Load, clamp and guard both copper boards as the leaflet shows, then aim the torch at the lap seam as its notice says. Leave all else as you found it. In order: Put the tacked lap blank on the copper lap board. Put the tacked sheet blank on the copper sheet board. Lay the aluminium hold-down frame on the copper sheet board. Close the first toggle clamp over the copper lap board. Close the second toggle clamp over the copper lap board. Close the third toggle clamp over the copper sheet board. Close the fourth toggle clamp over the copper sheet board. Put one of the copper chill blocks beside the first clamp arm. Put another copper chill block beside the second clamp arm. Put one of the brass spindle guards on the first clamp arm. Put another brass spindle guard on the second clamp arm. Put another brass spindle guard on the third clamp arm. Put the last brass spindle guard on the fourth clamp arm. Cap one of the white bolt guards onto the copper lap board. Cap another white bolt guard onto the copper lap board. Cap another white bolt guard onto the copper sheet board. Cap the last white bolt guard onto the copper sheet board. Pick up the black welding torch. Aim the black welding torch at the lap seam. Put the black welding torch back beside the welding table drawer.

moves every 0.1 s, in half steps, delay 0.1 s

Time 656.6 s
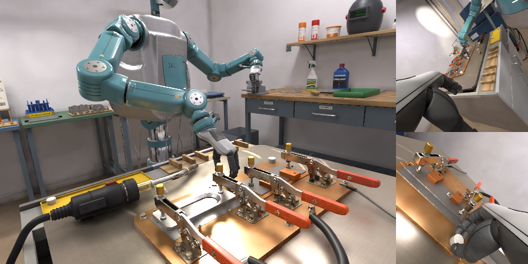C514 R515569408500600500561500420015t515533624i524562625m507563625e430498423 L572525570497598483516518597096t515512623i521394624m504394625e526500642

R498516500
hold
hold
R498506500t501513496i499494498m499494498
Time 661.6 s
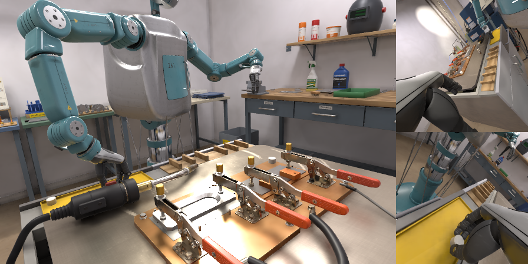C514 R432577419499600500568500574017t515530624i524562626m507564625e405462417 L572525570497598483516518597096t515512623i521394624m504394625e526500642

R508444498500502500500
R534432494500514500500
R559434487500528500500
R575438484500534498500
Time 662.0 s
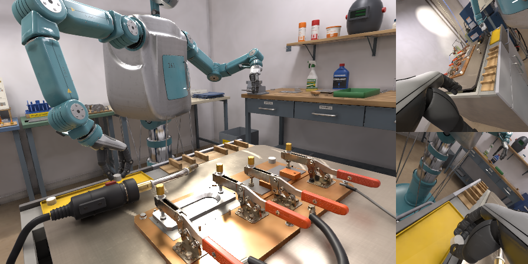C514 R437566418499600500573501568017t515531624i524561625m507564625e404454418 L572525570497598483516518597096t515512623i521394624m504394625e526500642

R581442482502536498500
R587450482502538500500
R591462480500538500500
R595478479500536500500
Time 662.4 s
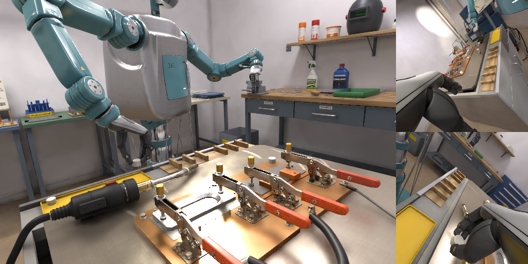C514 R455554414499600500589500546017t515531624i524561625m507564625e404446419 L572525570497598483516518597096t515512623i521394624m504394625e526500642

R597490477500536498500t501509498i499496499m499495498
R591496480500532498500t501510498
R583498482500530500500t501511497i499495498m500494498
R575502484500528500500e535522486
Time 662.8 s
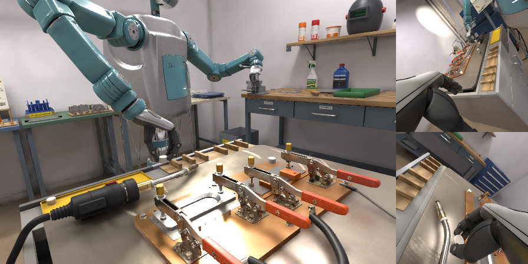C514 R475552410499600500597501523016t516532624i524561626m506564625e409448416 L572525570497598483516517597096t515512623i521394624m504394625e526500642

R569504485498524498500e533522488
R561504485498522498500e539512488
R559506487500522498500e559500487
R567514485500524498500e577498488
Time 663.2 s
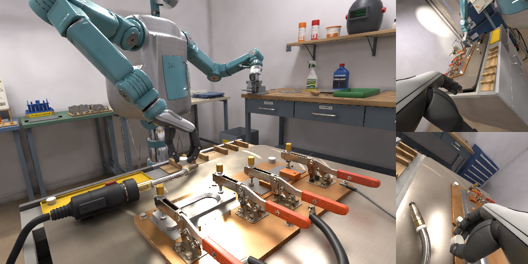C514 R489553406499600500600501505016t516532624i524561625m507564625e417451414 L572525570497598483516517597096t515512623i521394624m504394625e526500642

R575524486500528500500e591504488
R573528486500526500500e588508494
R561524489500522498500
R540516494500516498500
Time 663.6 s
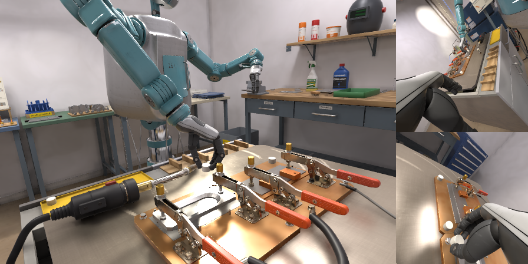C514 R504558403499600500599501487016t516532624i524561625m507564625e436451412 L572525570497598483516517597096t515512623i521394624m504394625e527500642

R518506497
Rt500509498i499497499
Rt500507498m499495498
hold
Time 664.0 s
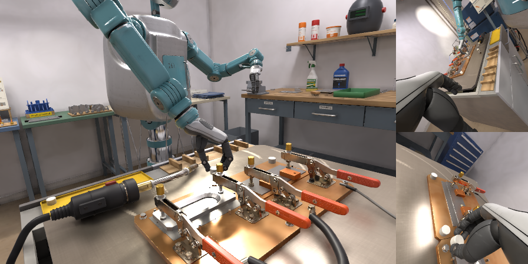C514 R507559403500600500598500482016t516531624i524561625m507564625e442453412 L572525570497598483516518597096t515512623i521394624m504394625e527500642

Rm500495498
R500502498t500510497
R500510498t501516495i499493498m500492497e520496503
R498518498498502500500t501518494i498492498m499490496e548488508
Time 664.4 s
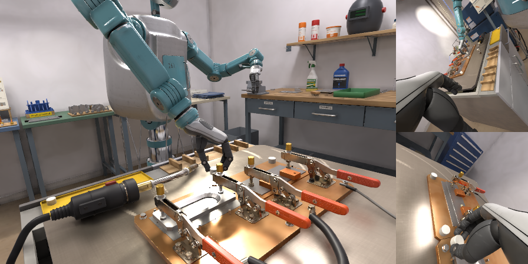C514 R507559403500600500598500482016t515531624i524561625m506564625e442453412 L572525570497598483516518597096t515512623i521394624m504394625e527500642

R500518502500502500500t501518494e554488511
R500510506e538494508
R498504504i499492497m500490496e520494505
Re508496502
